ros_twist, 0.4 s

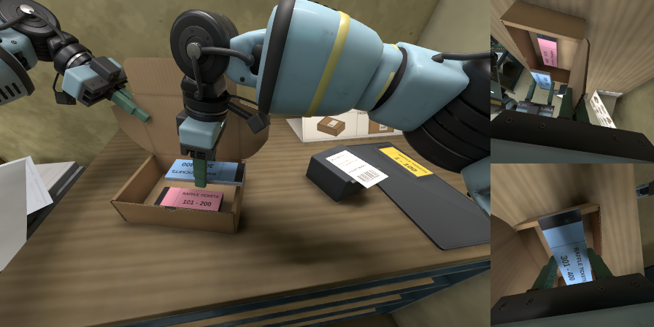R 500 72 119, 1 16 -99, -99 14 1, 55. L 613 217 185, -9 -70 -71, 99 -14 1, 3. Base. Head -1 40. Camera 236 -2 353, 77 -1 -64, -2 -100 0

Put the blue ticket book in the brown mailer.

right_twist: {linear: {x: 0.014, y: 0.111, z: -0.122}, angular: {x: 0.00, y: 0.00, z: 0.00}}
right_gripper: {position: 0.046}
left_twist: {linear: {x: 0.000, y: 0.000, z: 0.000}, angular: {x: 0.00, y: 0.00, z: 0.00}}
left_gripper: {position: 0.000}
cmd_vel: {linear: {x: 0.000, y: 0.000}, angular: {z: 0.000}}
head: {pan: 0.00, tilt: 0.00}
